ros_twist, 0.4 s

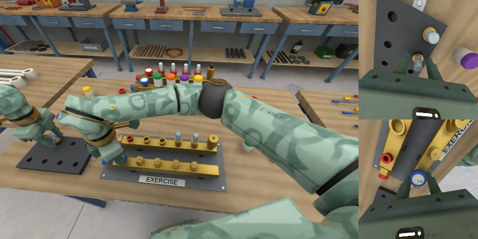R 371 127 960, 0 0 -100, -90 -44 1, 41. L 530 388 920, 0 1 -100, 99 -17 0, 43. Base. Head -14 50. Camera 138 -18 1380, 62 -15 -77, -24 -97 0

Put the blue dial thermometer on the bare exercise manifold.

right_twist: {linear: {x: 0.000, y: 0.000, z: 0.000}, angular: {x: 0.00, y: 0.00, z: 0.00}}
right_gripper: {position: 0.031}
left_twist: {linear: {x: -0.002, y: -0.002, z: -0.015}, angular: {x: 0.00, y: 0.00, z: 0.00}}
left_gripper: {position: 0.043}
cmd_vel: {linear: {x: 0.000, y: 0.000}, angular: {z: 0.000}}
head: {pan: 0.00, tilt: 0.00}
